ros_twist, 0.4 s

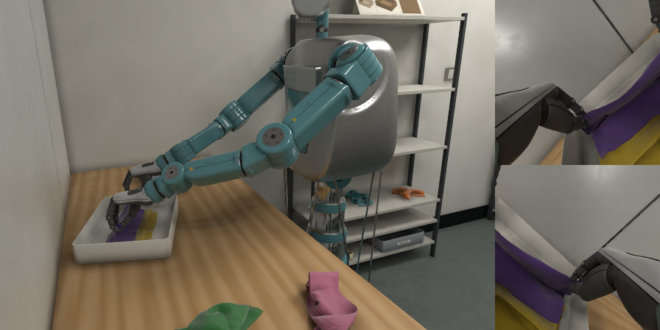R 674 -81 76, 39 -6 -92, 91 -13 40, 0, tips 17 43 123, 22 56 125, 4 51 124. L 705 152 76, 40 -5 -92, -91 13 -40, 0, tips 16 -41 125, 24 -52 126, 3 -46 124. Base. Camera 582 1173 532, -23 -93 -29, -97 24 -2

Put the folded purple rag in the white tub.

right_twist: {linear: {x: -0.032, y: 0.004, z: -0.042}, angular: {x: 0.02, y: 0.08, z: 0.00}}
right_gripper: {position: 0.000}
right_thumb: {thumb_x: 0.000, thumb_y: 0.000, thumb_z: 0.000}
right_index: {index_x: 0.000, index_y: 0.000, index_z: 0.000}
right_middle: {middle_x: 0.000, middle_y: 0.000, middle_z: 0.000}
left_twist: {linear: {x: -0.031, y: 0.003, z: -0.043}, angular: {x: 0.00, y: 0.07, z: 0.00}}
left_gripper: {position: 0.000}
left_thumb: {thumb_x: 0.000, thumb_y: 0.000, thumb_z: 0.000}
left_index: {index_x: 0.000, index_y: 0.000, index_z: 0.000}
left_middle: {middle_x: 0.000, middle_y: 0.000, middle_z: 0.000}
cmd_vel: {linear: {x: 0.000, y: 0.000}, angular: {z: 0.000}}
